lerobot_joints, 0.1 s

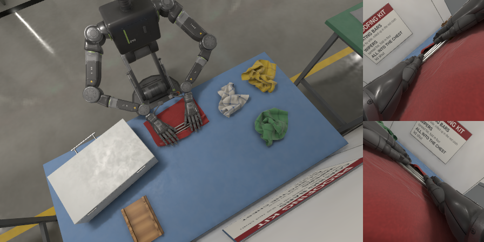R joints 60 33 -84 84 -1 -37 79, 625 -102 803, 43 12 -89, 86 24 45, 29, tips 55 104 74, 27 142 97, 4 153 102, -17 142 100, -41 125 83. L joints 64 29 -91 86 -3 -44 87, 612 60 802, 43 -12 -89, -87 21 -45, 29, tips 55 -104 74, 26 -143 98, 5 -153 102, -18 -144 98, -40 -123 85. Torso joints 286. Base. Camera 1054 -152 2019, -36 12 -92, 46 88 -6
{"right_j1.pos": 60.2, "right_j2.pos": 33.4, "right_j3.pos": -84.0, "right_j4.pos": 84.5, "right_j5.pos": -1.3, "right_j6.pos": -36.8, "right_j7.pos": 78.9, "right_grip.pos": 30, "right_thumb_x.pos": 55.1, "right_thumb_y.pos": 104.1, "right_thumb_z.pos": 74.0, "right_index_x.pos": 26.8, "right_index_y.pos": 142.5, "right_index_z.pos": 96.5, "right_middle_x.pos": 4.4, "right_middle_y.pos": 153.0, "right_middle_z.pos": 102.4, "right_ring_x.pos": -16.8, "right_ring_y.pos": 141.8, "right_ring_z.pos": 100.3, "right_little_x.pos": -40.5, "right_little_y.pos": 124.7, "right_little_z.pos": 83.2, "left_j1.pos": 63.7, "left_j2.pos": 28.8, "left_j3.pos": -90.8, "left_j4.pos": 85.7, "left_j5.pos": -3.5, "left_j6.pos": -43.8, "left_j7.pos": 87.0, "left_grip.pos": 30, "left_thumb_x.pos": 55.1, "left_thumb_y.pos": -104.2, "left_thumb_z.pos": 74.3, "left_index_x.pos": 25.9, "left_index_y.pos": -142.9, "left_index_z.pos": 97.6, "left_middle_x.pos": 4.7, "left_middle_y.pos": -153.0, "left_middle_z.pos": 102.1, "left_ring_x.pos": -17.8, "left_ring_y.pos": -144.4, "left_ring_z.pos": 97.6, "left_little_x.pos": -39.6, "left_little_y.pos": -122.9, "left_little_z.pos": 85.1, "t1.pos": 285.7, "forward.pos": 0.0, "left.pos": 0.0, "turn_left.pos": 0.0}

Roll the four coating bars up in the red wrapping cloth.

{"right_j1.pos": 61.0, "right_j2.pos": 32.2, "right_j3.pos": -84.4, "right_j4.pos": 81.6, "right_j5.pos": 0.5, "right_j6.pos": -35.4, "right_j7.pos": 78.0, "right_grip.pos": 31, "right_thumb_x.pos": 54.0, "right_thumb_y.pos": 104.0, "right_thumb_z.pos": 74.2, "right_index_x.pos": 26.8, "right_index_y.pos": 143.5, "right_index_z.pos": 95.5, "right_middle_x.pos": 4.7, "right_middle_y.pos": 153.0, "right_middle_z.pos": 102.3, "right_ring_x.pos": -17.8, "right_ring_y.pos": 141.8, "right_ring_z.pos": 100.3, "right_little_x.pos": -40.5, "right_little_y.pos": 124.4, "right_little_z.pos": 83.8, "left_j1.pos": 64.0, "left_j2.pos": 28.0, "left_j3.pos": -91.0, "left_j4.pos": 83.6, "left_j5.pos": -2.4, "left_j6.pos": -42.7, "left_j7.pos": 86.3, "left_grip.pos": 28, "left_thumb_x.pos": 56.2, "left_thumb_y.pos": -104.1, "left_thumb_z.pos": 74.3, "left_index_x.pos": 25.8, "left_index_y.pos": -139.8, "left_index_z.pos": 100.7, "left_middle_x.pos": 4.6, "left_middle_y.pos": -152.2, "left_middle_z.pos": 102.7, "left_ring_x.pos": -17.8, "left_ring_y.pos": -144.6, "left_ring_z.pos": 97.4, "left_little_x.pos": -39.6, "left_little_y.pos": -122.8, "left_little_z.pos": 85.3, "t1.pos": 285.5, "forward.pos": -0.1, "left.pos": 0.0, "turn_left.pos": 0.0}
